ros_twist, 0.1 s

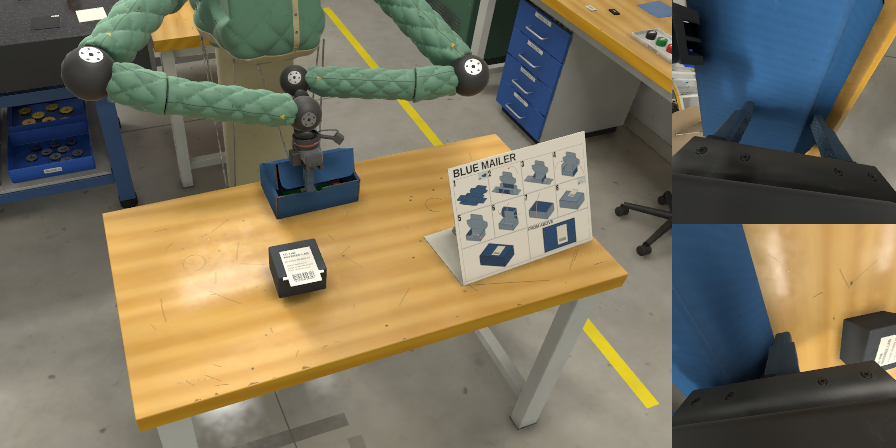R 662 -89 104, 20 0 -98, 98 0 20, 0. L 516 -25 102, 71 0 -71, -71 0 -71, 80. Base. Camera 1864 -550 1177, -67 30 -68, 38 92 4

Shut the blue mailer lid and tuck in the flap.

right_twist: {linear: {x: -0.030, y: 0.000, z: -0.018}, angular: {x: -0.01, y: 0.71, z: -0.01}}
right_gripper: {position: 0.000}
left_twist: {linear: {x: 0.009, y: 0.002, z: -0.003}, angular: {x: -0.01, y: 0.21, z: -0.02}}
left_gripper: {position: 0.080}
cmd_vel: {linear: {x: 0.000, y: 0.000}, angular: {z: 0.00}}
